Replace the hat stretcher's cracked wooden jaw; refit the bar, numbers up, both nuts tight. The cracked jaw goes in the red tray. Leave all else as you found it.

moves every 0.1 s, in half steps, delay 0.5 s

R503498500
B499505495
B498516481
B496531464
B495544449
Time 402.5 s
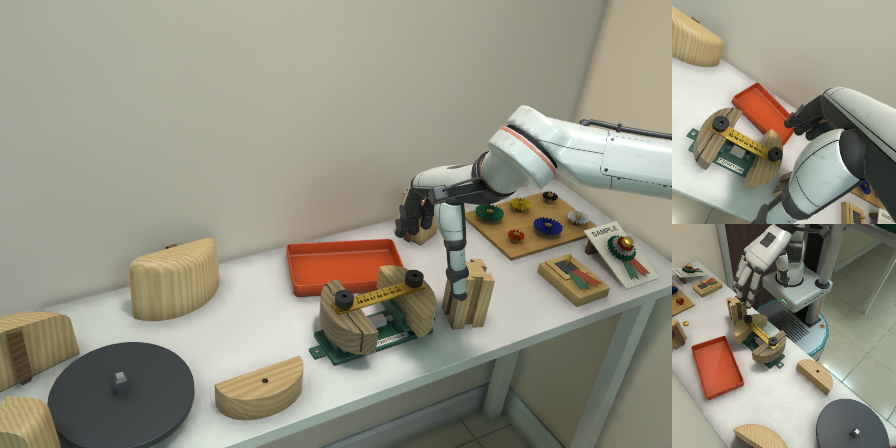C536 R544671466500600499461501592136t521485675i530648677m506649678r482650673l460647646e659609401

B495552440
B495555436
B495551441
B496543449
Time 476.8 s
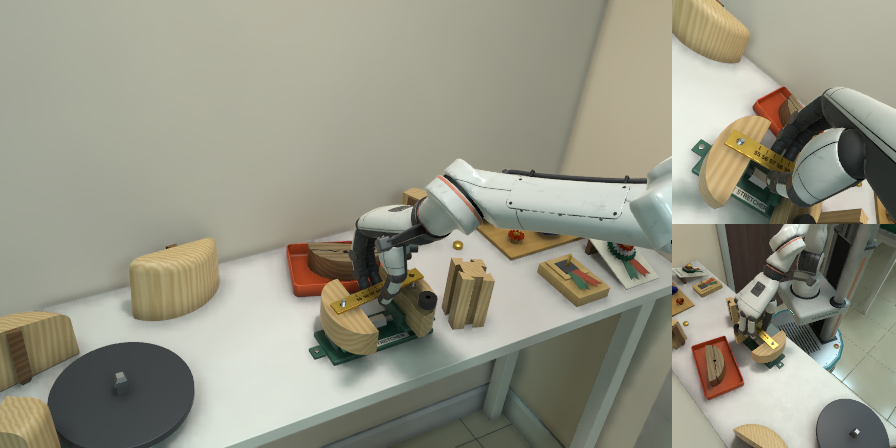C536 R527698478500600501451500587021t522546677i533589678m509588678r485560579l469560572e625609387

R499500498
R497498503
R500498503
R504496502
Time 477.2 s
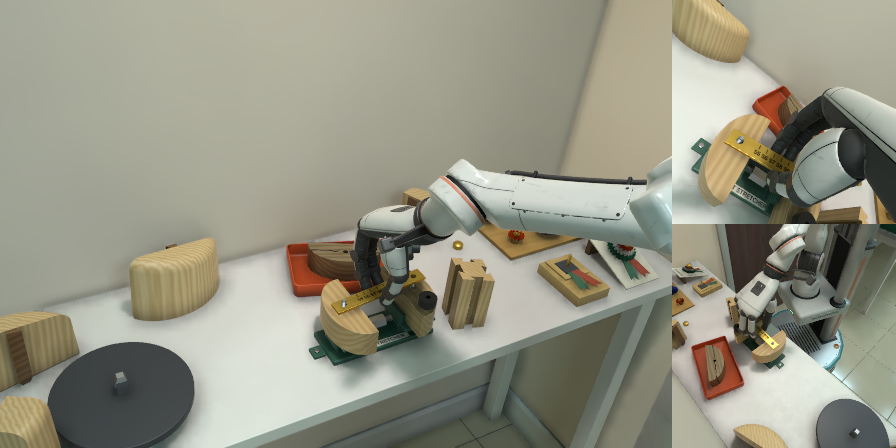C536 R528698477500600501451500587021t522545677i533589678m509588678r485560579l469560572e626609386

hold
Rt499510497i500496499r500501500
hold
hold
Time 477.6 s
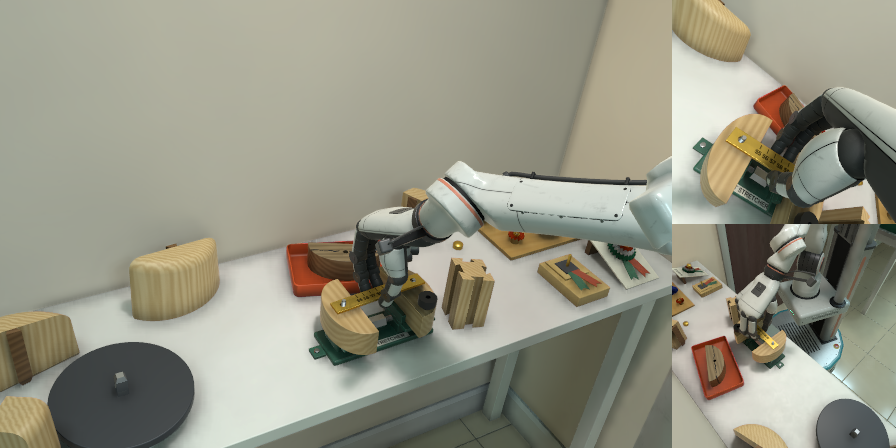C536 R528698477500600500451500587021t522545677i533589678m509588678r485560579l469560572e625609387

R500500500
R500504500
R503506500
R503508500
R503506500
hold
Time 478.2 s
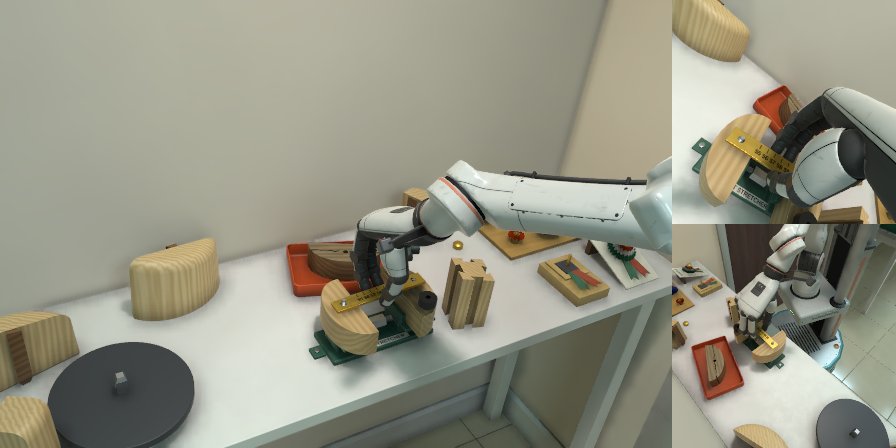C536 R528698478500600500451500587021t522545677i534589678m509588678r486561580l469560572e626609387

R503498500
hold
hold
hold
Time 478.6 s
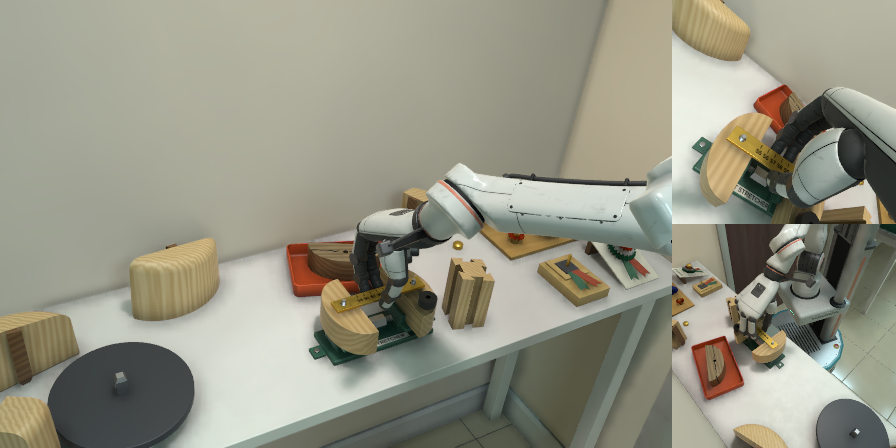C536 R528699478500600500451500587021t522545677i534588677m509587678r486561580l469560572e625609387

hold
hold
R500500500
R499500498
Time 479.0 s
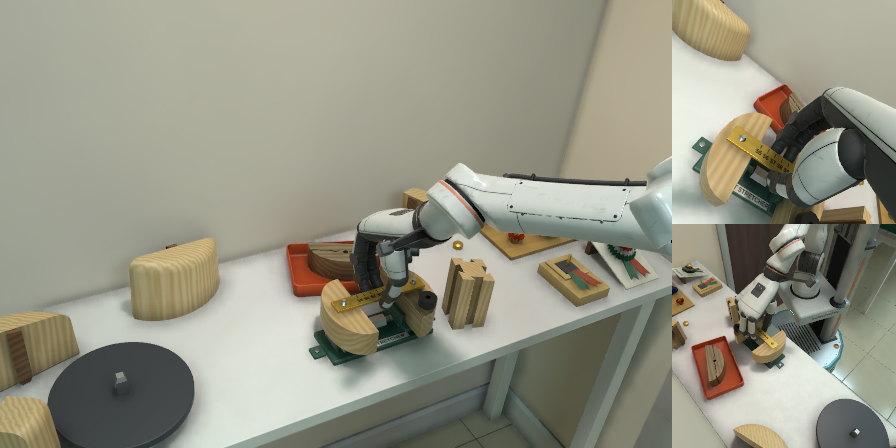C536 R528699478500600500451500587021t522545677i534588677m509587678r486561580l469560572e625609387

R500500500
R501502502
R503502503
R505502503
R506502501
Rm499497499
R502502496
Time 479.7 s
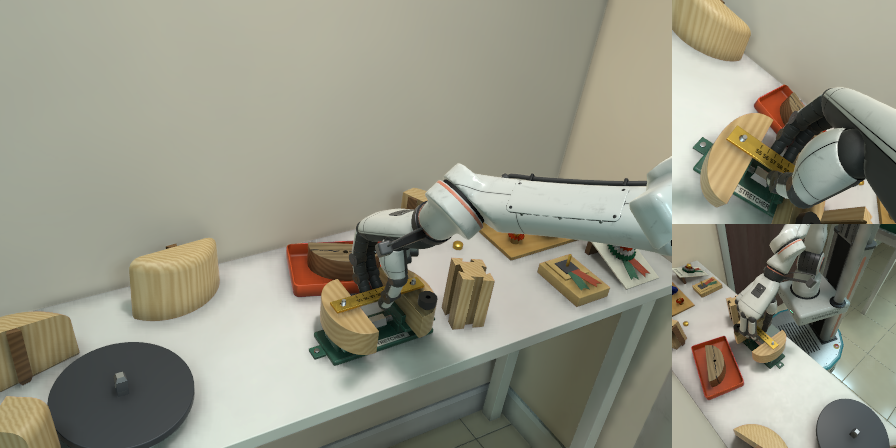C536 R528699478500600500451500587021t522545677i534588677m509587678r486561580l469560572e625609387

R500500497
R499500498
R498500501
R501500502
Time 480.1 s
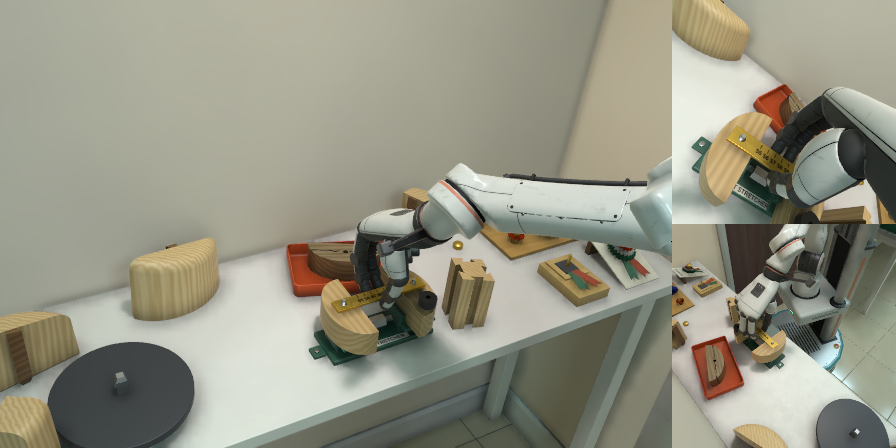C536 R528699478500600500451500587021t522545677i534588677m509587678r486561580l469560572e625609387

R504500502
hold
hold
hold
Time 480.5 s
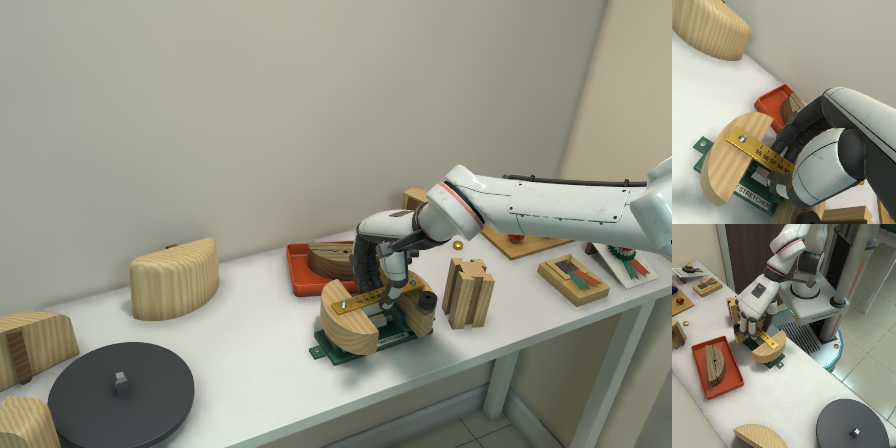C536 R528699477500600500451500587021t521545676i534588677m508588678r486561580l469560572e625609387

Rt500505499i500498500m500498499
Rt501500500i500499500m500499500
Rt500499500i500501500m500501500
Rt500498500i500502500m500502500
Rt499498500i500503500m500503500
hold
Rt500498500i500501500m500502500r500499502l500499502
Rt500499500r500498506
R502492499r500498505l501497507
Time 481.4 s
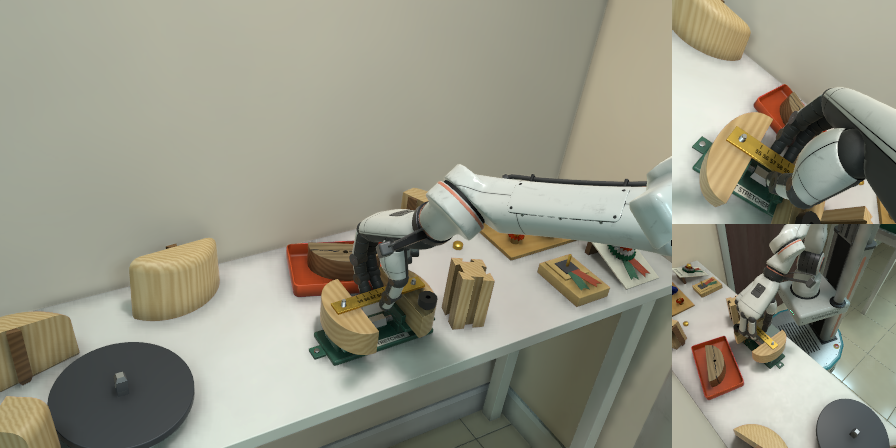C536 R528700478500600500451500587025t522543677i534590678m508589678r486561580l469560572e625609387

R502478499r500498509l502496506
R503462500l501498507
R506450501m501500500r500499506l501500505
R522456495499502498500t500495500i500505500m501505500
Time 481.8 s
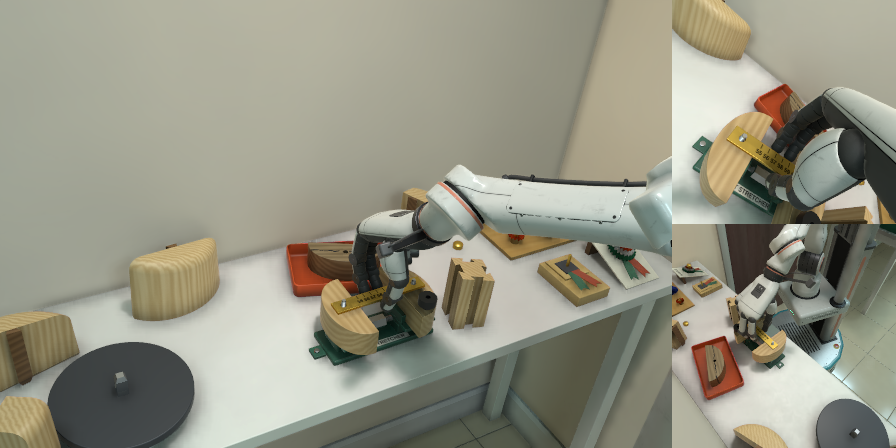C536 R528700478500600500451500587029t521541677i534592678m508592678r486559582l468559574e625609387

R551472490499504498500r500500502l500500502
R570490485498506501500
R574496484r500500501
R566498486500504500500m500501500
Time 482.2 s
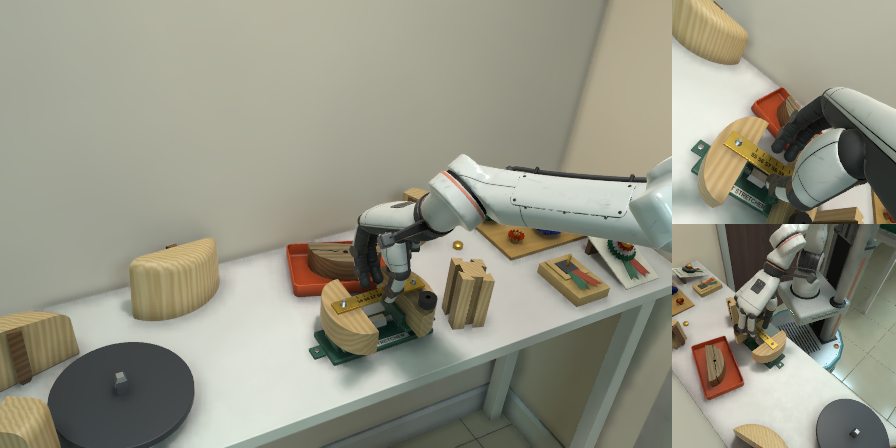C536 R528693478500600501451500587029t521541677i534592678m509592678r486557591l470556582e627609386

R546498491
R526500494499504498500
R512500498
R503500500500500497500
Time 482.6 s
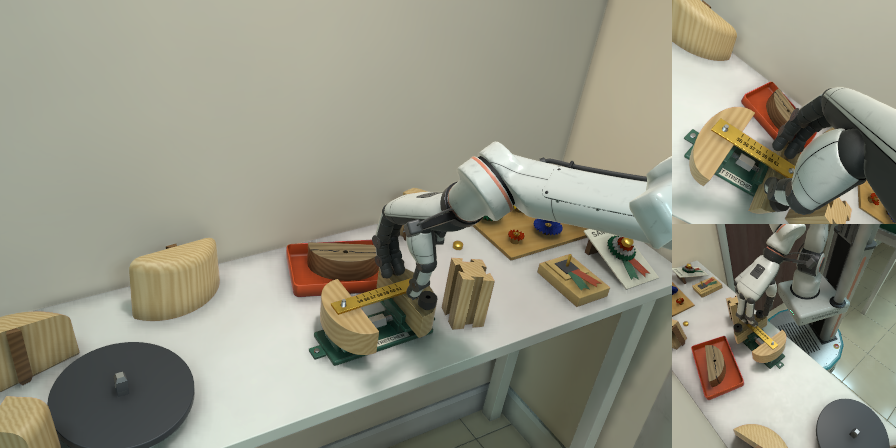C536 R541689475499600500454500589039t521536677i534597678m509597678r486557593l469556584e635611377

hold
hold
R504512499
R505526496
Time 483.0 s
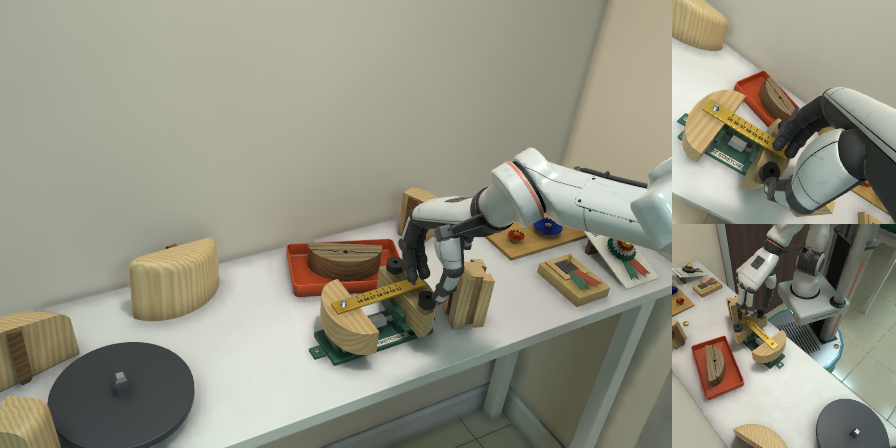C536 R547689473499600500456500590039t521536677i534597678m509597678r486557594l469556584e639612372

R505534496
R503530497
R503518497
R502504499
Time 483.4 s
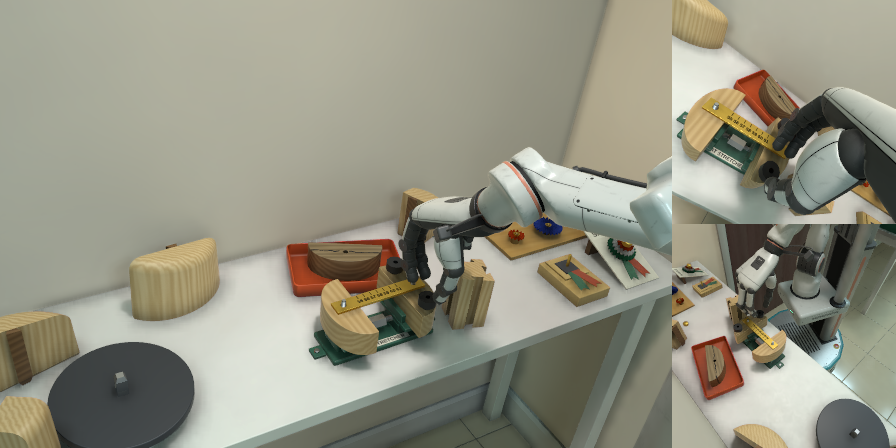C536 R547690473500600500456500590039t521536677i534597678m509597678r486557594l469556584e638612373

hold
Rt500503500i500498500m500496500
Rt500506500i500496500m500494500
Ri500496500m500494500
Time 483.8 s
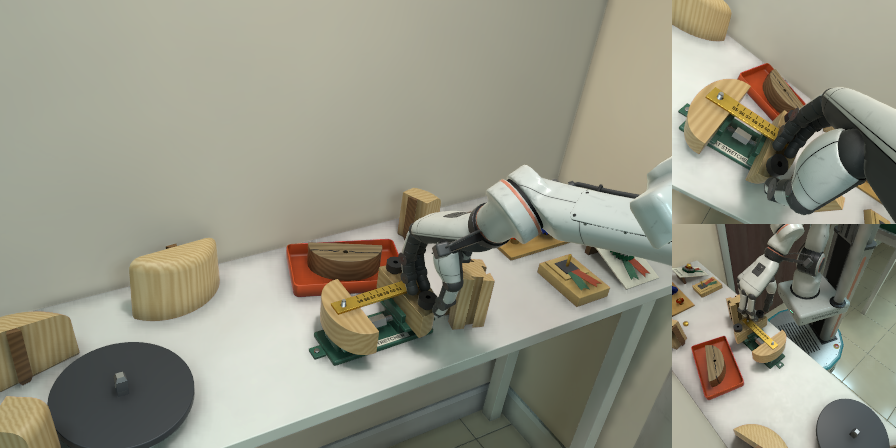C536 R548696472500600500456500590039t521536677i534597678m509597678r486557594l469556584e638612373

Rt500505500i500496500m500494500
Rt500504500i500496500m500494500
Rt500504500i500496500m500494500
Rt500500499i500495500m500500499
Rt500500499i500495500
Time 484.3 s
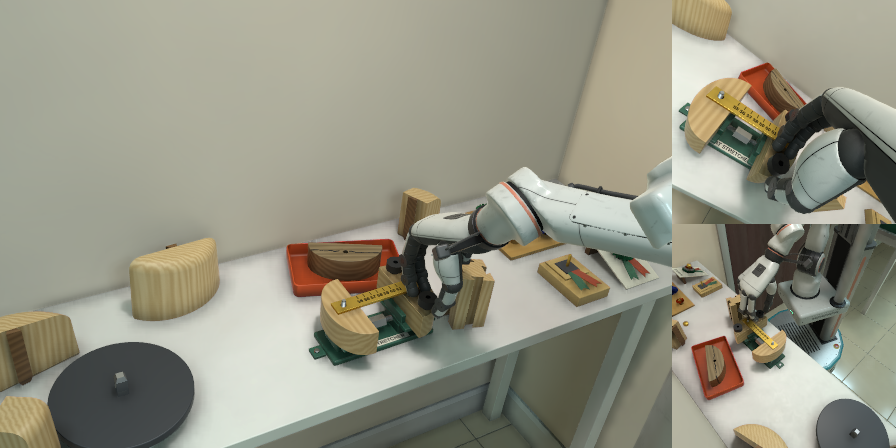C536 R548696472500600500456500590032t521540677i534594678m509593678r486557594l469556584e638612373

Rt500506499i499499500m499496499
Rt501515497i499497499m499491498r500501497l501500498
R503498500t502516496i499496498r500500496l501501496
R503486500t502517496i499493498m500491497r500500496
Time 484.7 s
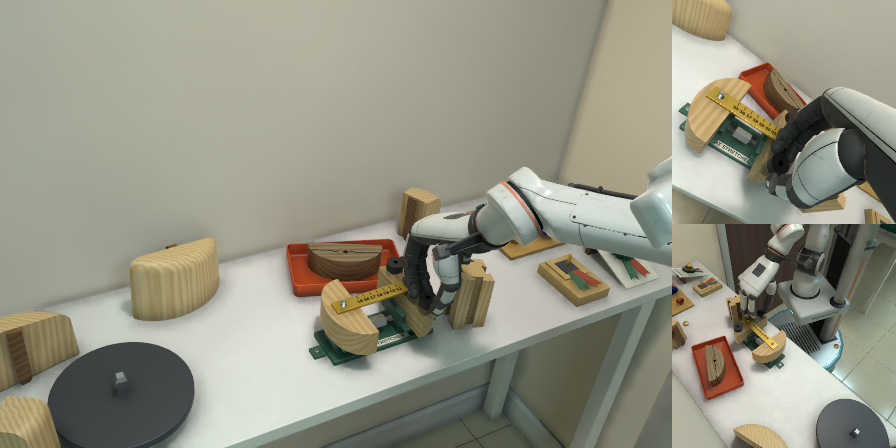C536 R548696472500600500456500590025t521543677i534589678m509588679r486557594l469556584e638612373

R499470498t501517495m500491496r500500496l501501496
R486460499r500500496l501501497
R469462497r500501496l501501497
R442478495i499492497m499490496r500501496l500501497
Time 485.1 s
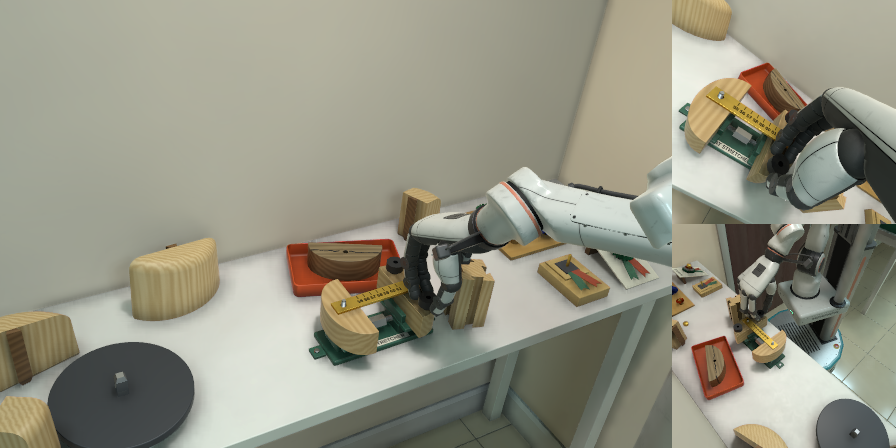C536 R548696472500600500456500590022t521544677i534588678m509587679r486557592l470556583e638612373

R420494493t501519495i498491497m499489496r500501496l500501497
R408502492t501522494i498490497m500488495r499501496l500501497
R408502492t501523493i498490497m500488495r499501497l500501497
R414500492r499501497
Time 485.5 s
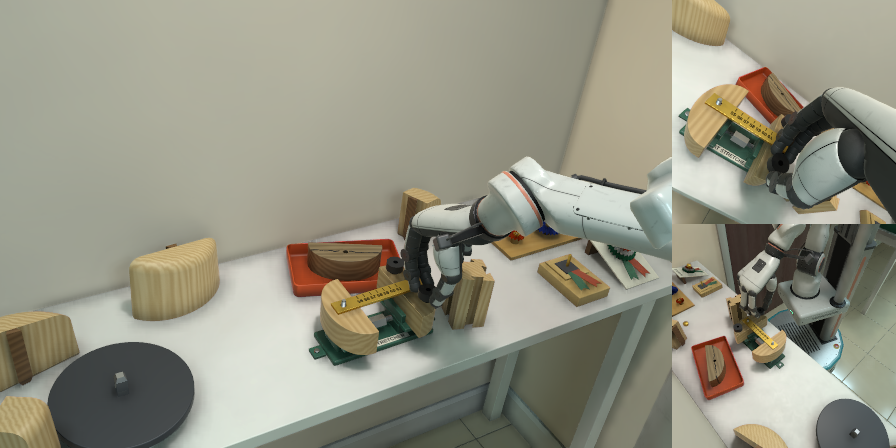C536 R546690472500600500456500590022t522545677i534588678m509587678r486557587l470557578e638612374

R425502494r500502498
R449506495
R472510497
R490506498
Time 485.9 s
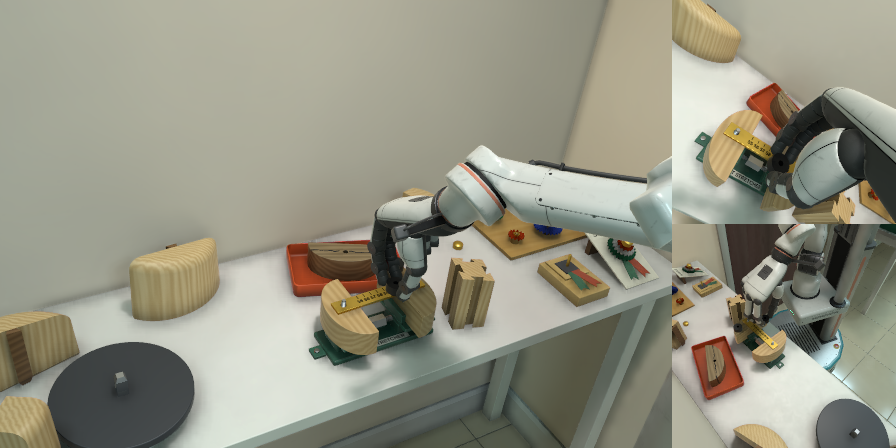C536 R528688471501600500456500590021t522545677i533588678m509587678r486559582l470559574e629609385

Rt500516495i499493498m500490496r499501499l500500499
hold
hold
hold
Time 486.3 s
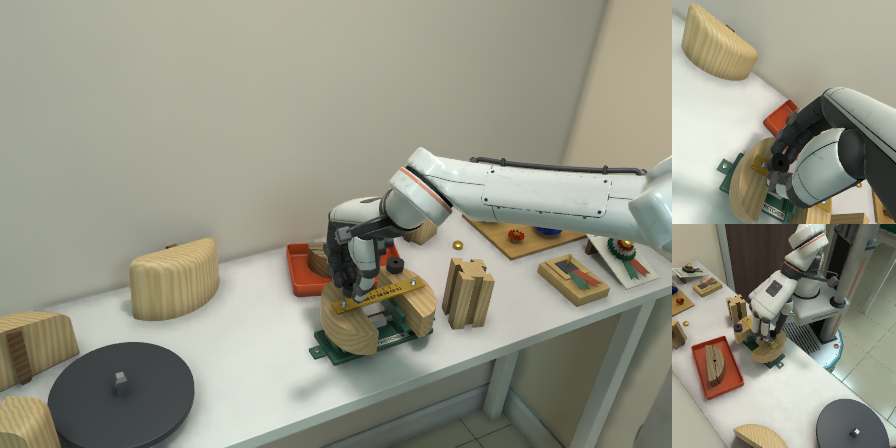C536 R514690469502600500456501590021t522545677i533588678m509587678r486560580l469559573e621608391

hold
R501500502
R503504503
R503508503
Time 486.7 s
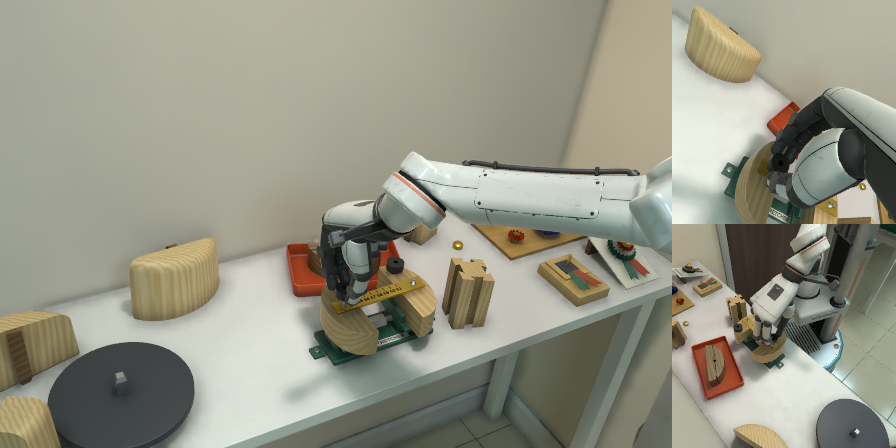C536 R513690469501600500456500590022t522544677i534588678m509587678r485561579l469559572e621608391

R503510500
R502510499
R502508499
R502508499
R502508499
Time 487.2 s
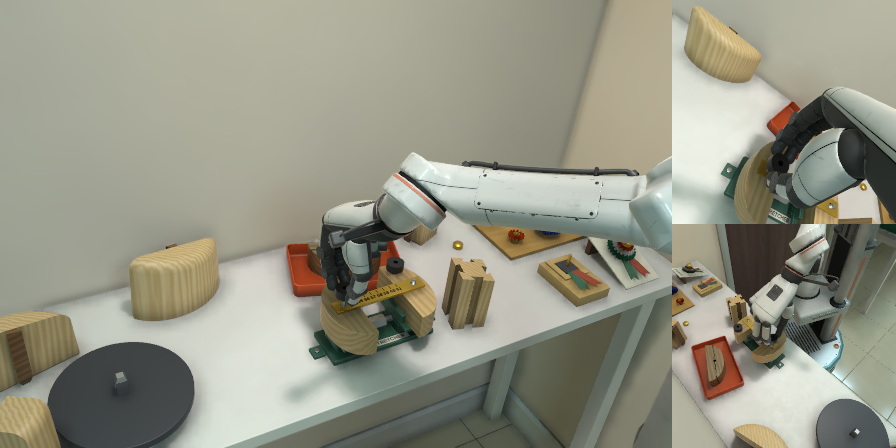C536 R513691470501600500456500590022t522544677i534588678m509587678r485561579l469559572e620608391

R503506500
hold
R502502499t500519495i499493498m499489496
Rt500521494i499492497m499488495
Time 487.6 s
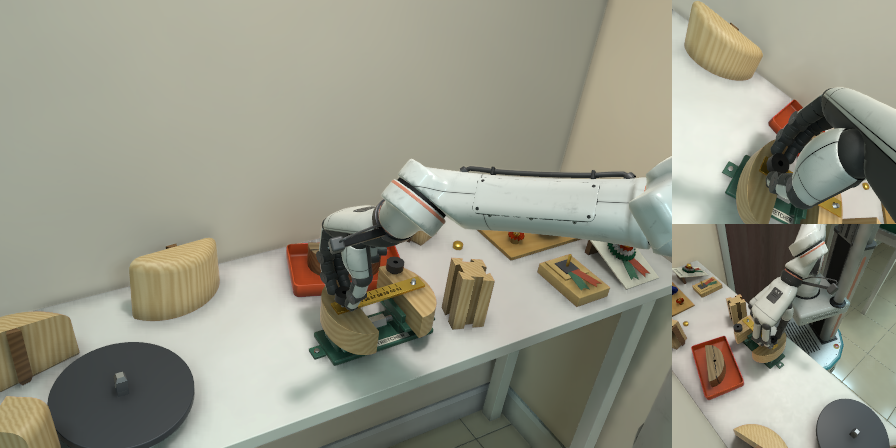C536 R513694470501600500456500590022t522544677i534588678m509587678r485561579l469559572e620608391

Rt500523493i499491497m499487494
R502502499498516501500
R503502500498548501500
R503502500500572500500
R500502500500584500500
R500500500500582500500t501516496i498494499m500491497
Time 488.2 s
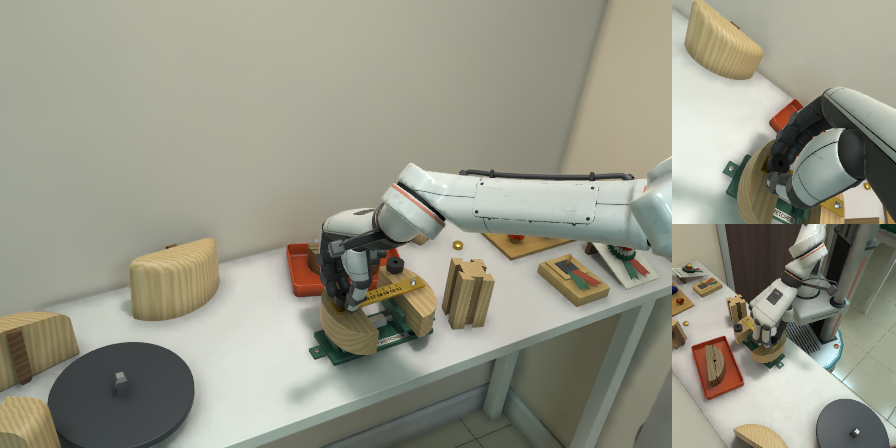C536 R513694470500600500456500590021t521544677i534587677m509586678r485561579l469559572e620608391

R500500500500552497500t500505499i500498500m500497499
Rt501500500i500501500m500501500
R503502500499502498500t501499500i500502500m500501500
Rt501499500i500503500m500502500
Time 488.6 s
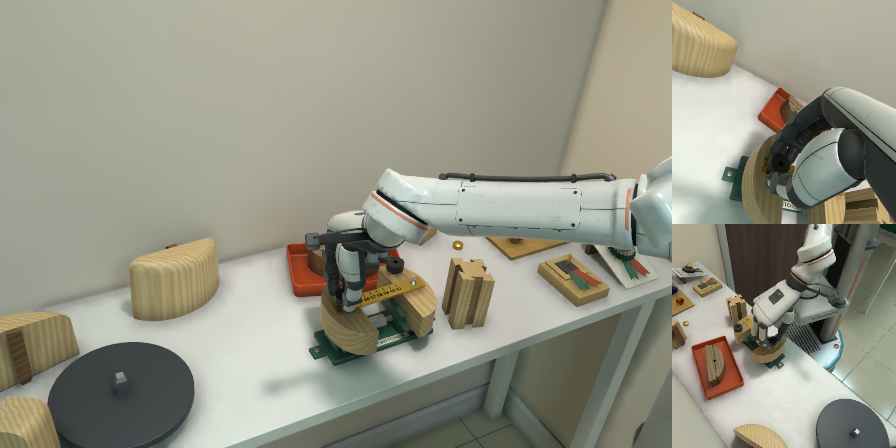C536 R513694470499600500492500600021t521544677i534587677m509586678r485561579l469559572e611609395

Rt500498500i500503500m500502500
Rt500494500i500506500m500508500r500499502l500499502
Rt501494500r500498506l500499504
Rt501497500r500498505l501497508
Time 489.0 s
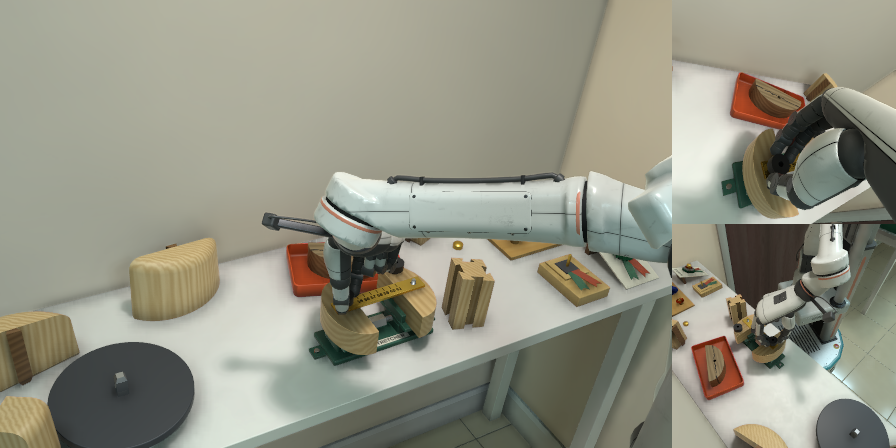C536 R513694470500600500523500597024t520542677i534588678m509588678r485561579l469559572e605610398

Ri500502500m500501500r500498509l501499505
R502498499500492500500r500500506
R502498499500458500500r500501505l501500502
R503498500500426500500r500500503l501500502
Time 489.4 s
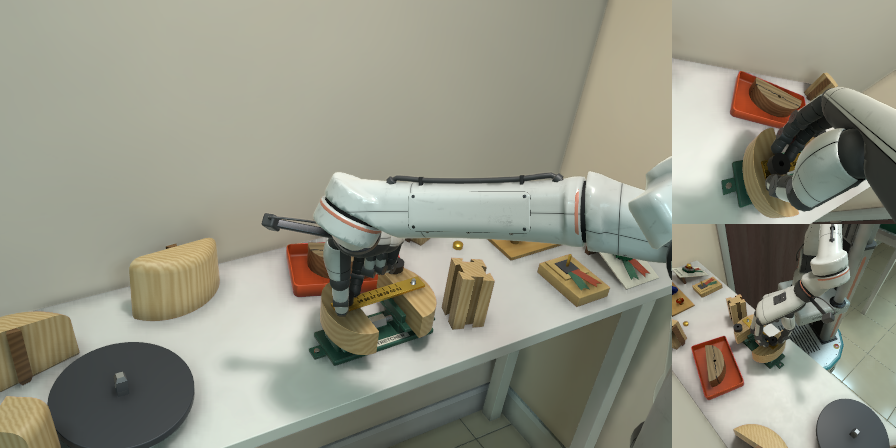C536 R513695470500600500523500597034t520538677i534593678m509594678r485560580l468559573e604610398

R504496499500416500500r500500503l501500502
R504498499500420503500r500499502l500500502
R513498507500444503500r500499502l500500502
R528498519501476504500
